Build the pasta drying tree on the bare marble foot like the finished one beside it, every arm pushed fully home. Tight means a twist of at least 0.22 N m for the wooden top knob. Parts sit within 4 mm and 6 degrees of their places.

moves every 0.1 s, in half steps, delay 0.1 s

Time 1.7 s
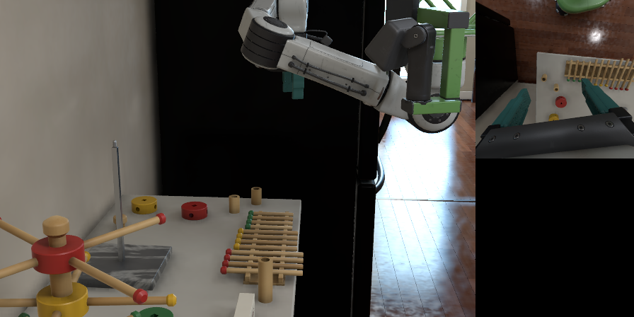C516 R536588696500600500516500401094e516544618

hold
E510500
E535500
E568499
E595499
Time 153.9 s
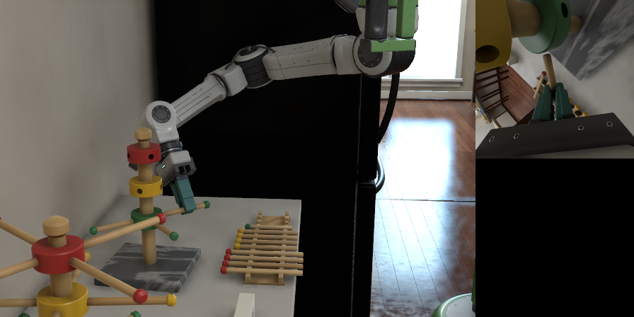C516 R472640615532581451456559568011e512569697

hold
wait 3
R500498498
R496498496
R492498494
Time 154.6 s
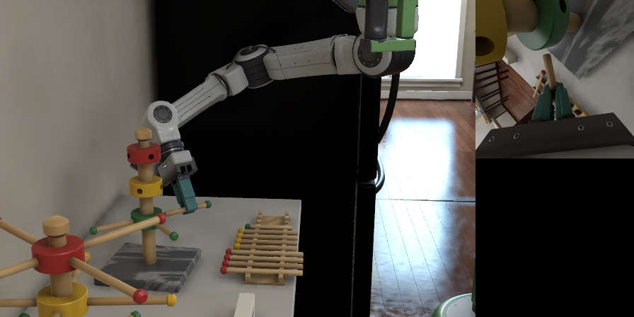C516 R472640616532581451456559568011e512568697

R490498492
R486500492498502502500
R484500492
R486498492498502504500
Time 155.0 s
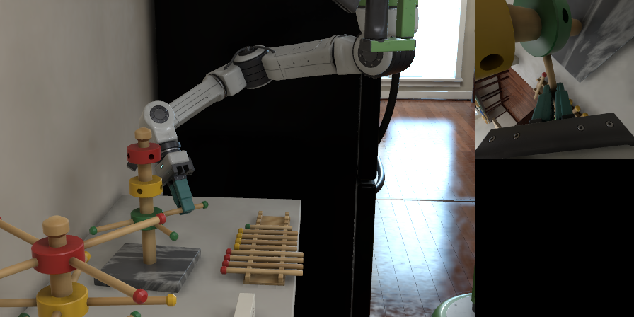C516 R470640614532581451456559568011e511569696

R486498492
R488498494500504502500
hold
hold
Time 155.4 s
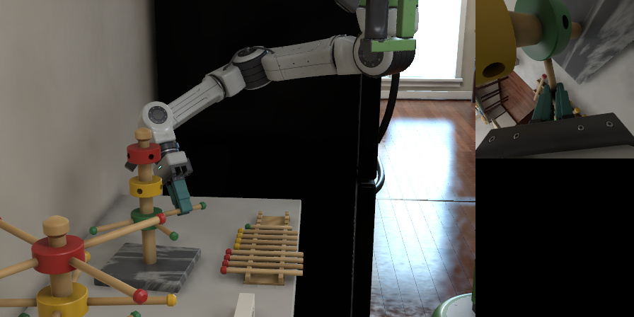C516 R469640614532581451456559568011e510569695

R492498496
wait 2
R488498494
R484498492
R480498488
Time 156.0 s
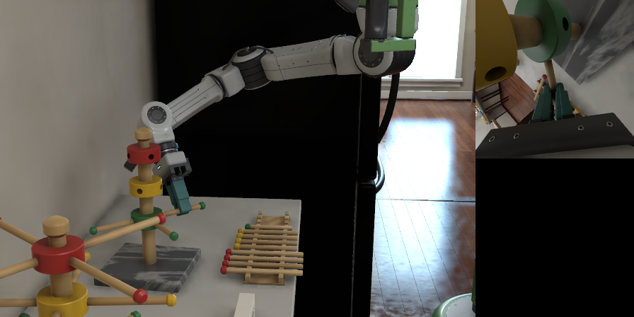C516 R469640614532581451456558568011e510569695

R478498486
R478498486
R482498488
R486498492
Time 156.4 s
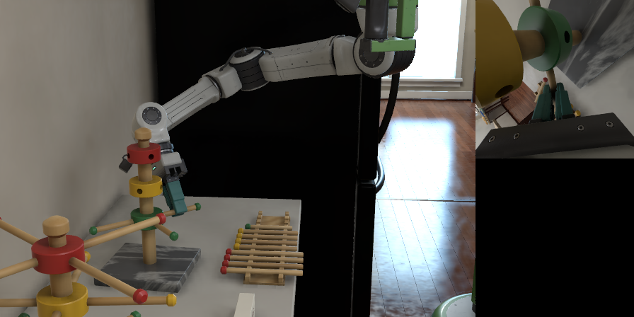C516 R466640612532581451456558568011e508569692

R490498496
R498498500498500502500
R504498502500500500500
R506498502
hold
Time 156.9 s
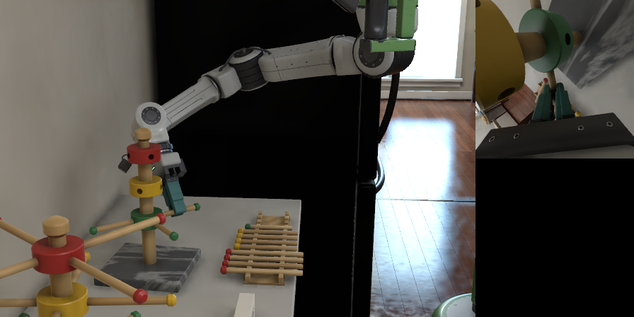C516 R466640612532581451456558568011e508569692

R502500502500498500500
hold
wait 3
R502498500
R504498502
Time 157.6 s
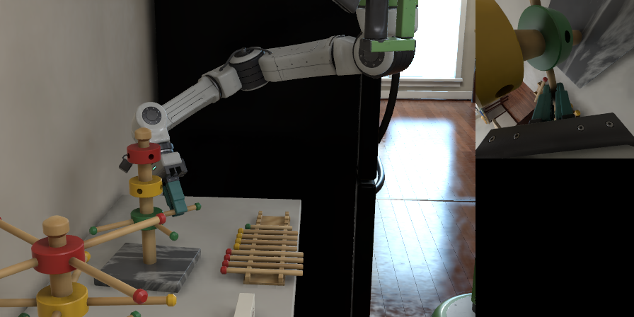C516 R466640612532581451456558568011e508569692

hold
hold
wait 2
R504500502
R508500504
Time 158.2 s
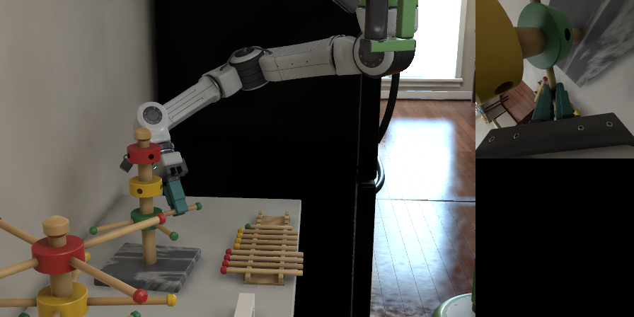C516 R467640612532581451456558568011e509569693

R512500508
R516498510
R518498512
R518500512498500500500
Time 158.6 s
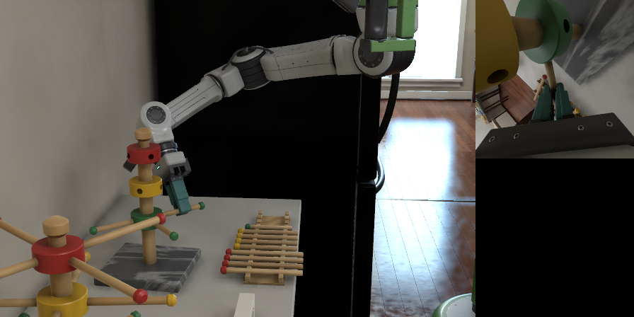C516 R469640614532581451456558568011e510569695

R516500510
R510500508
hold
hold
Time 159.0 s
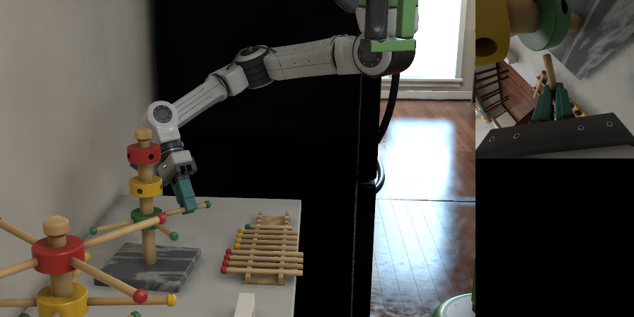C516 R472640616532581450456559568011e513569698

R502498500
hold
hold
R500500500
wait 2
R498500498
R496500498
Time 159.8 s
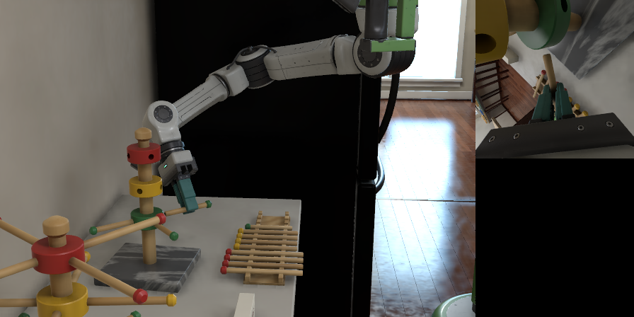C516 R472640616532581451456559568011e513569698

R492498494
R488498492502502500500
R486498490500502502500
R484500492
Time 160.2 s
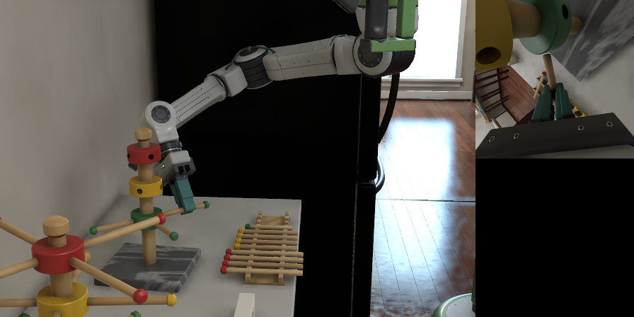C516 R470640615532581451456558568011e511569696

R486498492498502502500
R486498492
hold
hold
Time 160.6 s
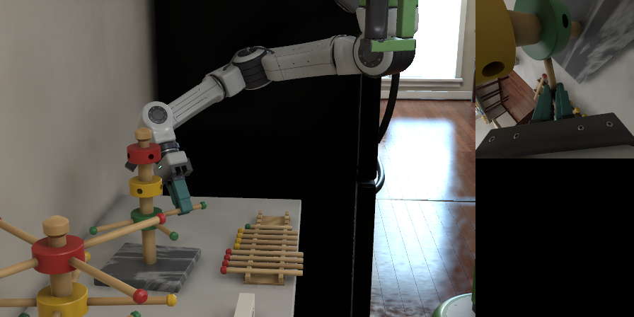C516 R469640614532581451456559568011e510569695

hold
R488498494
R484498490
R478498486
R476498484
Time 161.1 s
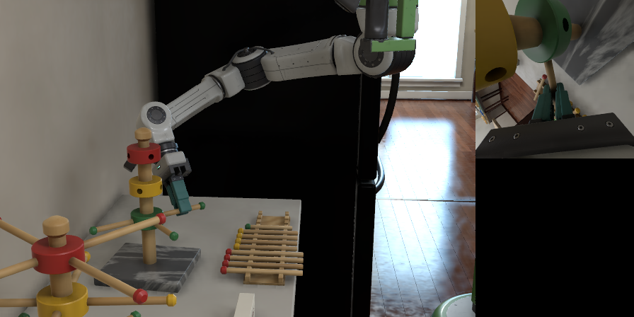C516 R468640613532581451456559568011e509569693

R478498486
R482498490
R486498492
R490498496
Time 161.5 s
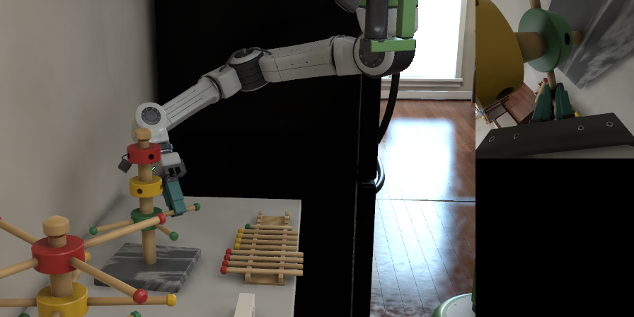C516 R466640612532581451456559568011e508570691

R498498498500502502500
R504498502500500500500
R506498502
hold
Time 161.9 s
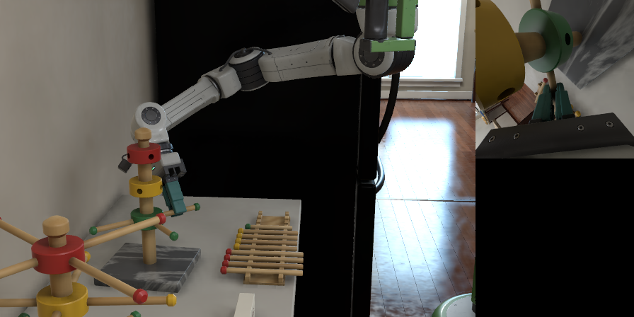C516 R466640612532581451456559568011e508569692

hold
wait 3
R502500502
hold
hold
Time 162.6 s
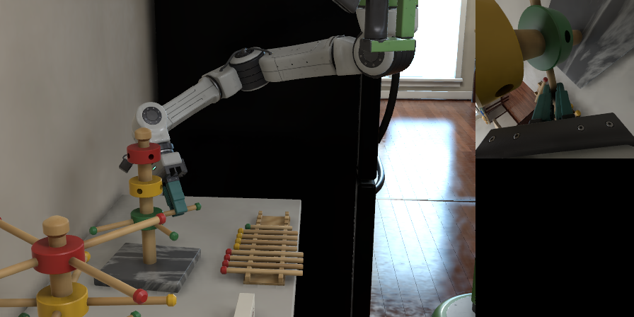C516 R466640612532581451456559568011e508569692

R502498500
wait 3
R500500500
R496500498
R492500496
R488498494500502502500
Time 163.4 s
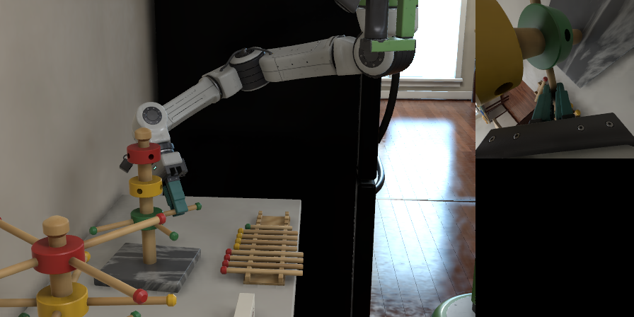C516 R467640612533581451456559568011e508570692

R486498492500504504500
R486498492498504504500
hold
hold
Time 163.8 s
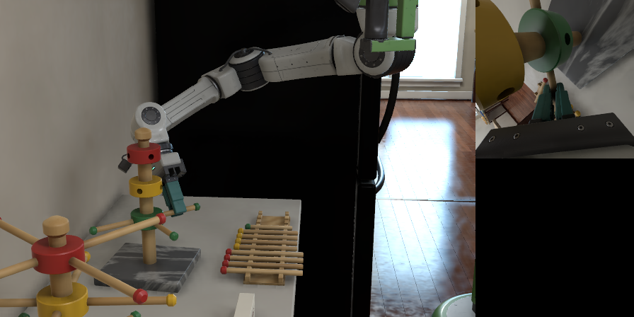C516 R466640612532581451456559568011e508569692

hold
R496498498500502502500
R500498500500500500511
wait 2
R500500500
hold
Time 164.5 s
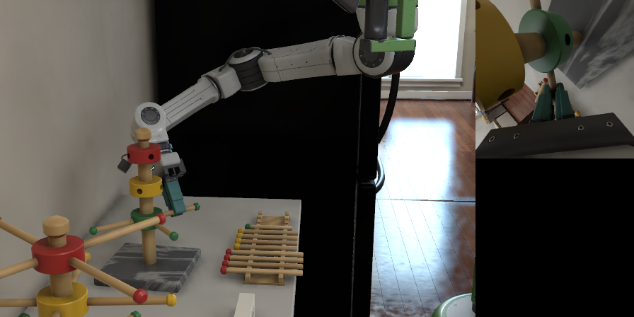C516 R466640612532581451456559568011e508569691

hold
R500498502
R498492504
R494484508
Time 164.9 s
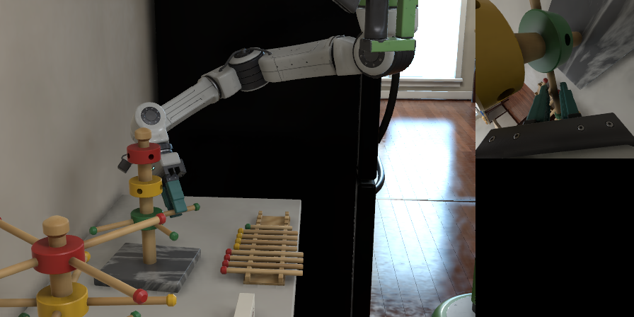C516 R466639612532581451456559568022e508569692

R492474516
R490466524502498502500
R500468530502492504500
R517476534504484504500
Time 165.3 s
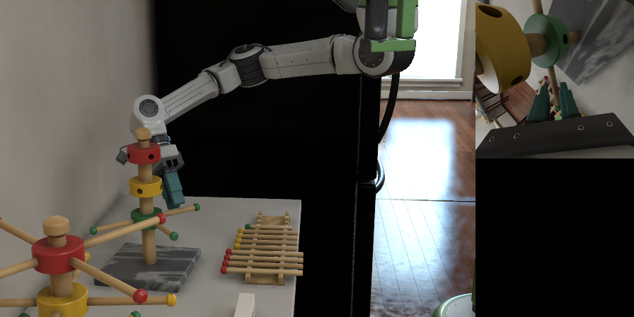C516 R464634616532582452455558568022e509565694

R537490541506474508500
R553500545508462514500
R565508549510446518500
R567512551512432520500
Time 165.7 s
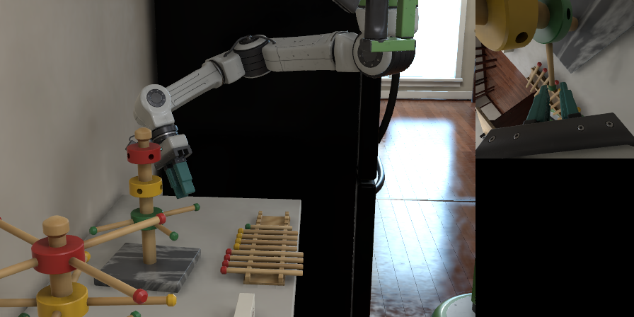C516 R471632623534585461440552561022e512561698

R563512549510420520500
R555510545508414522500
R551510543504412522500
R549512539502412520500
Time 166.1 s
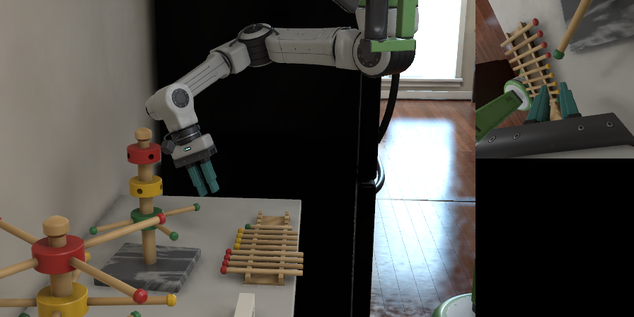C516 R485635635533594491407534513022e514553702

R547514537498410518500
R545516533496410518500
R542518529492410516500
R542520525490412514500
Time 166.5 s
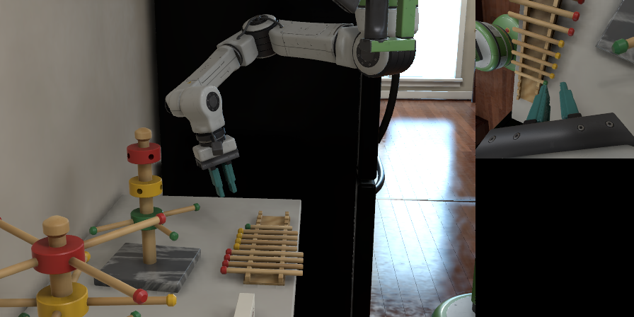C516 R494638642522597506412522459022e517549706

R546524527488412514500
R550526525486414512500
R558532525486424510500
R562538525488436508500
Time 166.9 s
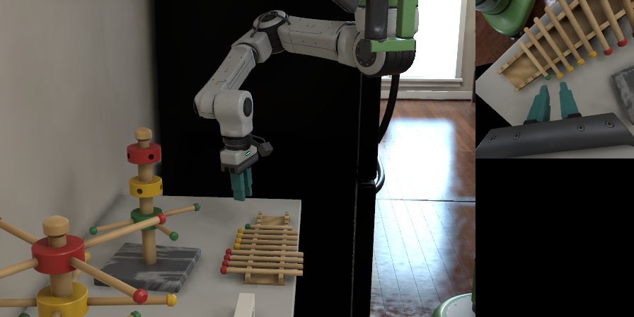C516 R505644648505600506460507409022e528548715

R558546523490454506500
R546548517494472504500
R528536512
R514522506500498500500
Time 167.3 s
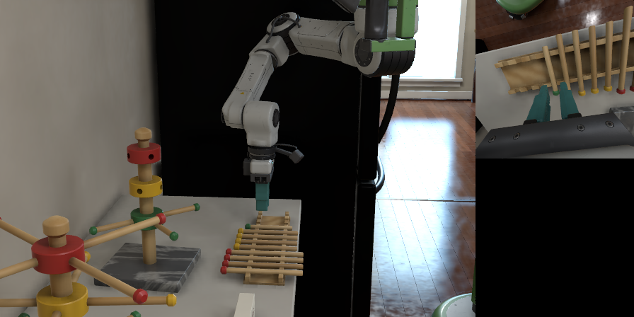C516 R516652652500600500488500401022e535551720

R506510502500500500500
hold
hold
hold
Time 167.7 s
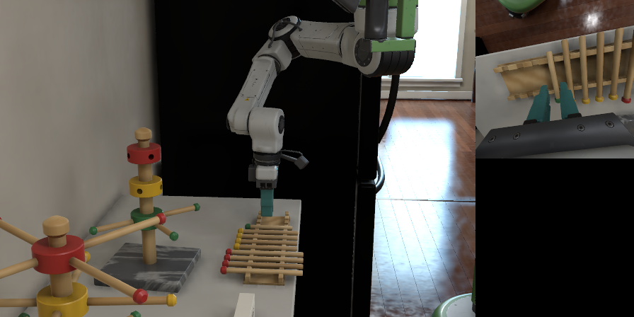C516 R518655653500600500489500401022e536553720

hold
R500504500
R500512500
R500524500
R498536500
R500540500
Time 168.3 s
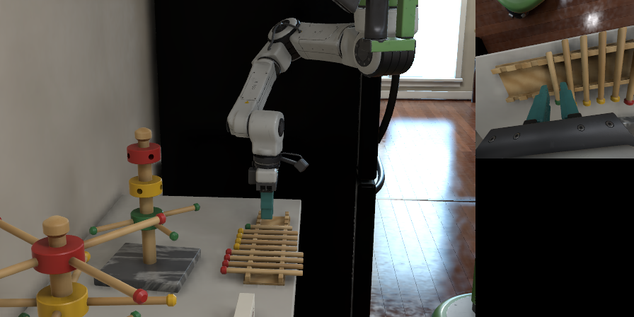C516 R518658653500600500489500401022e535555720

R500538500500500500478
R500526500
R500514500e504518500
R500506500e506510504
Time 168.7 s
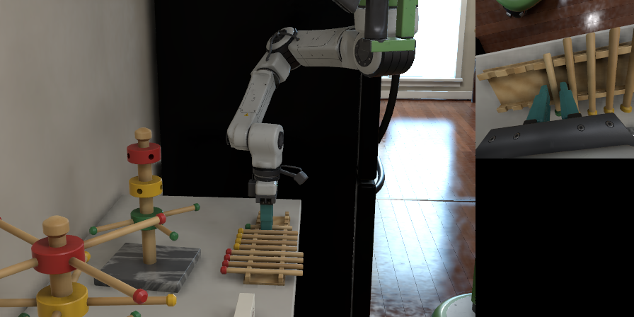C516 R517666653500600500489500401016e535561719

hold
hold
hold
R500494500
R500484500
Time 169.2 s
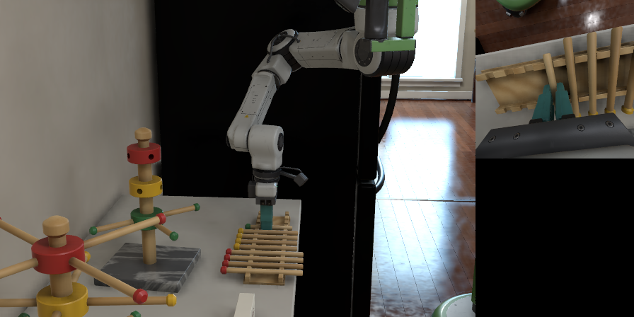C516 R517666653500600500489500401011e535561719

R502464500
R500448500
R498442500
R494446498498500500500
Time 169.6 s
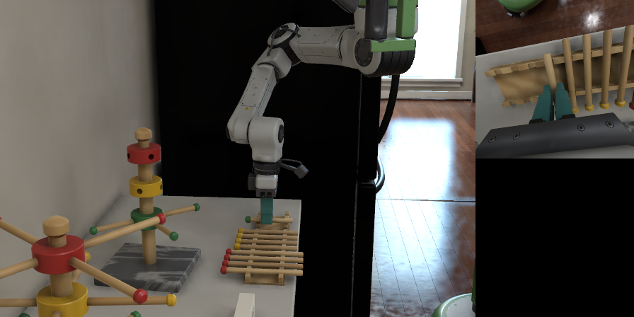C516 R517658653500600500489500401011e536553720

R482458494496504504500
R468472489492510506500
R448486483488516510500e506512504
R428496477484522514500e508526506
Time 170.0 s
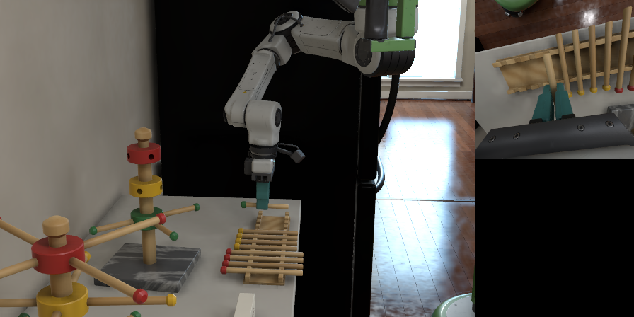C516 R514651652497600497486497401011e537549720

R407500467478534518500e508542506
R389498462472544522500e508558502
R377494460464550525500
R371488462460552527500
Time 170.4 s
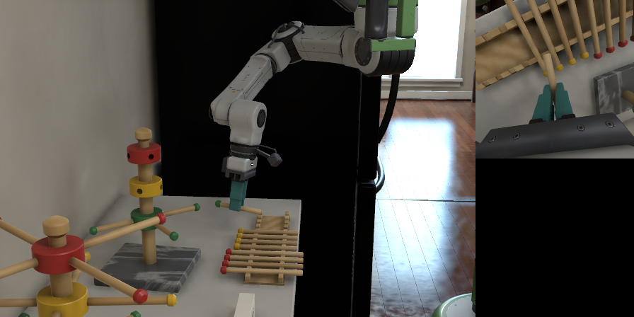C516 R495650645483597485464480409011e538558721

R369482460458550527500
R369480456458542527500
R373474456460534527500
R377464458462528527500e492574470
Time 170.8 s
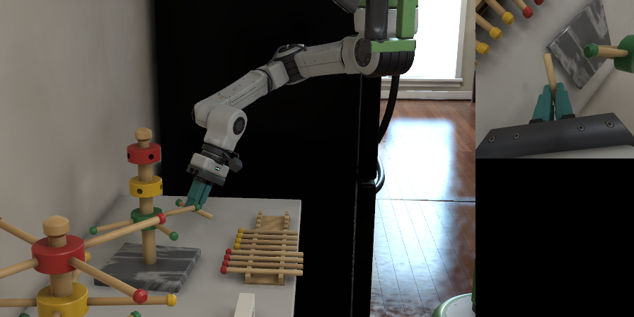C516 R464646635455583466443445440011e538576718

R385462464466522527500
R398466470472518524500
R418478471482512518500
R438490473490506512500
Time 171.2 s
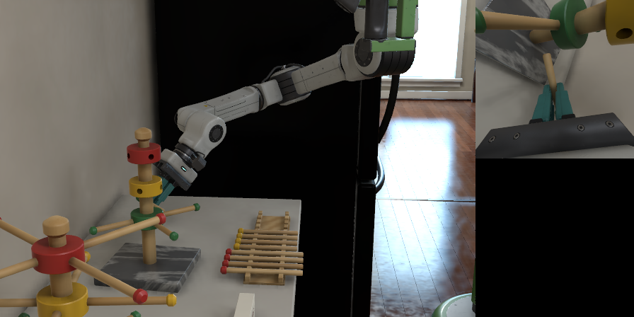C516 R441639628437565458446424463011e534587710

R460498479
R480500486
R492500494
hold
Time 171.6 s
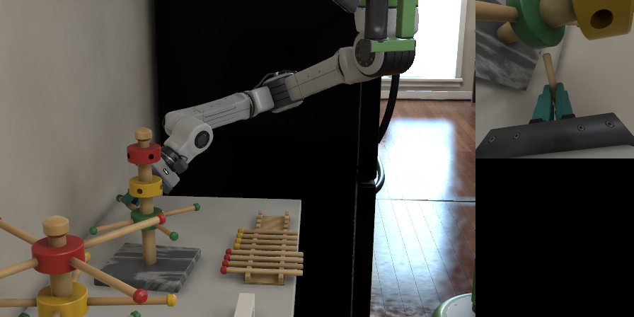C516 R433639624434562457448421466011e530588707

hold
hold
hold
R502498496500502500500
R504498494
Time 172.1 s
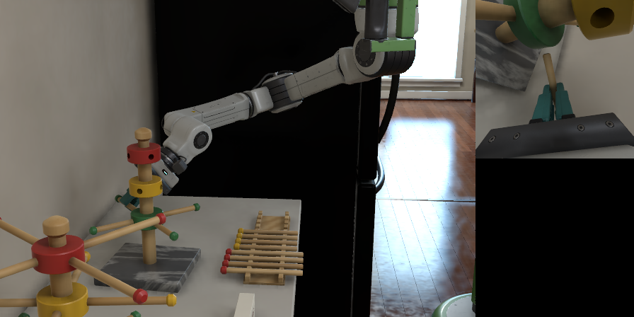C516 R433639624434562457448421466011e530588707

R506500488
R508500486
R510498480498498500500
R512496480
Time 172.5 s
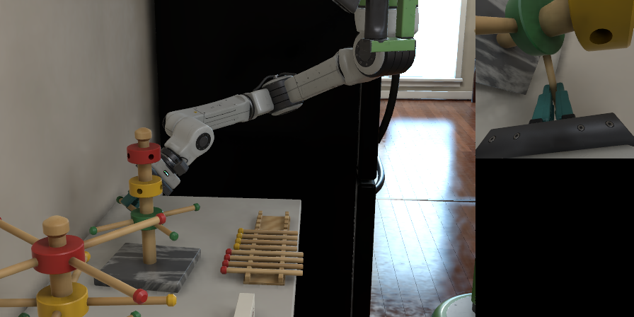C516 R434639622433562458448421467011e530590706

R512496478496496498500
R512496478496496498500
R510496480
hold
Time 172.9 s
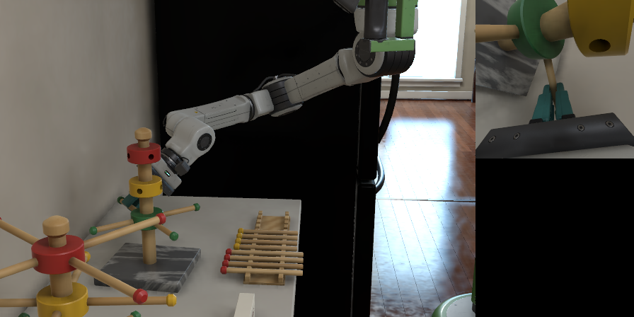C516 R435639621434562458448421467011e530590706

hold
R508496486
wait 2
R510496482
R512496480
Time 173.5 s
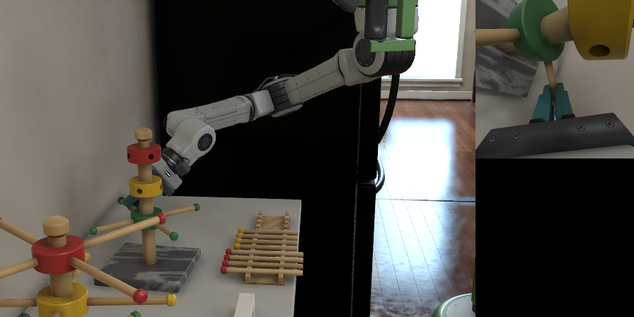C516 R435639620434562458448421467011e530591705

R514496476
R516496474
R516498474
R514498476
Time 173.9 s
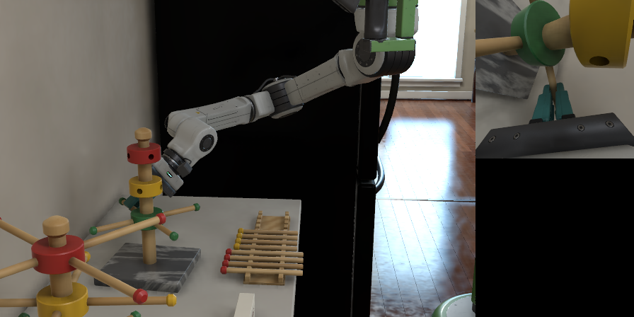C516 R437639619433562458448421467011e530592705

hold
R508498486498498500500
R504500496500500500500
R498502506
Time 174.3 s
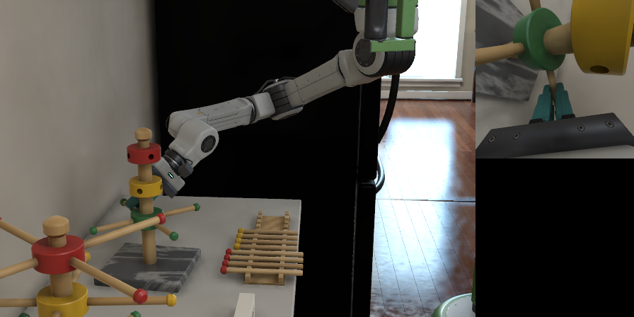C516 R437639618433562458448421467011e530593705

R498502508500500500500
R498502506
hold
hold
hold
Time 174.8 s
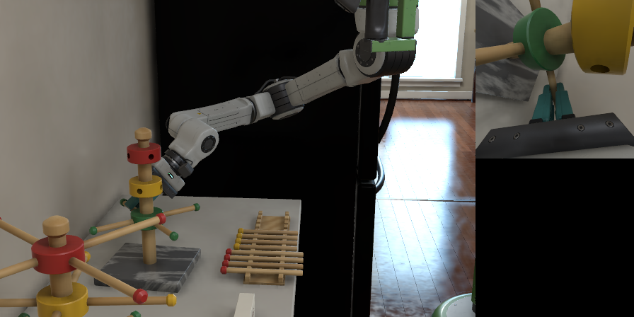C516 R437639618433561457448421467011e530592705

R498502506502502500511
hold
hold
hold
hold
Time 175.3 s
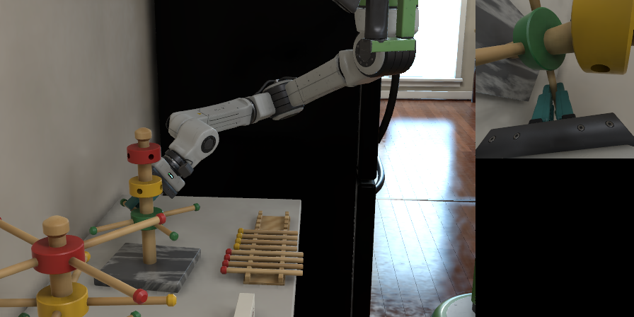C516 R437639619433561458448421467016e531593705

hold
R502496502
R508492504
R518484510
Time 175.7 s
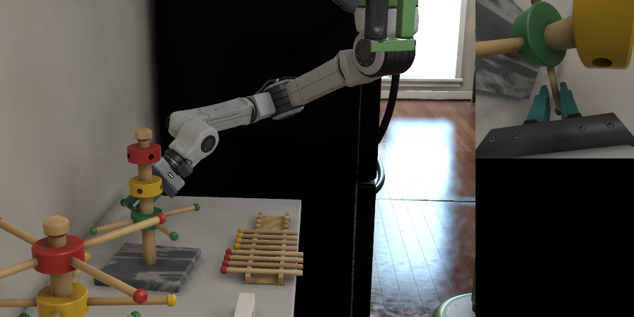C516 R437639619433562459448421467022e531592706

R528476516
R540478521504498496500
R552490523506494492500
R564508523512490488500
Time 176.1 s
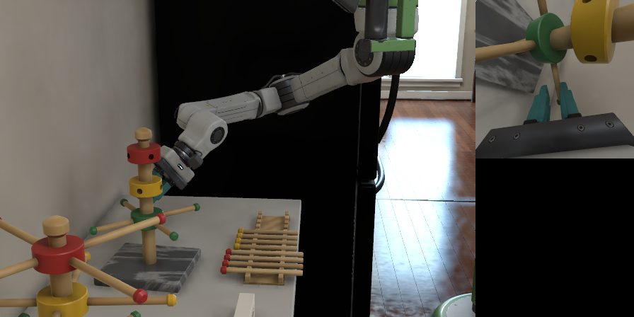C516 R444635623435563459447423465022e535590709

R578530521518486480500
R594542525526480474500
R611544532534474469500e500440524
R623540538542462469500e494426522
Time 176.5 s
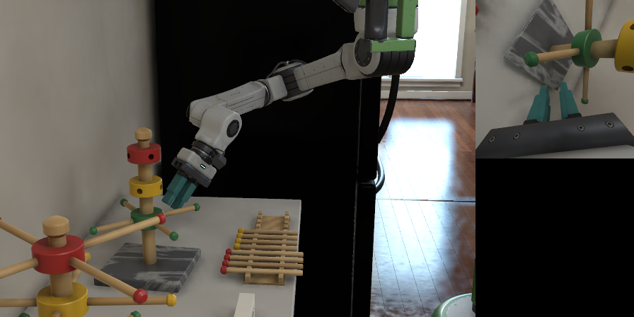C516 R462641628450578463442438448022e538582716

R631536540548450469500e482418512
R633532542550442471500e472418500
R629528540548436473500e464424491
R621520538542440475500e464436485
